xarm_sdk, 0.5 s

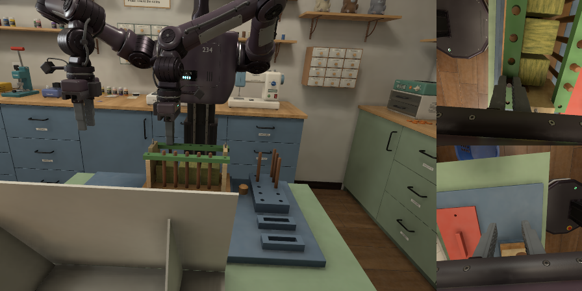R 460 -276 214, 0 0 -100, -100 0 0, 36. L 395 -59 157, -1 0 -100, 100 -1 -1, 9. Base. Camera 1146 89 409, -94 0 -33, -2 100 5
right.set_servo_cartesian([459.8, -276.4, 213.5, -179.9, 0.0, -89.9])
right.set_gripper_position(282)
left.set_servo_cartesian([395.0, -59.4, 156.8, -179.6, -0.1, 89.5])
left.set_gripper_position(66)
base.move(0.0, 0.0, 0.0)

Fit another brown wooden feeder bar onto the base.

right.set_servo_cartesian([459.9, -276.3, 213.5, -179.9, 0.0, -89.9])
left.set_servo_cartesian([395.8, -58.9, 162.4, -179.5, -0.2, 89.6])
left.set_gripper_position(198)
base.move(0.0, 0.1, 0.0)
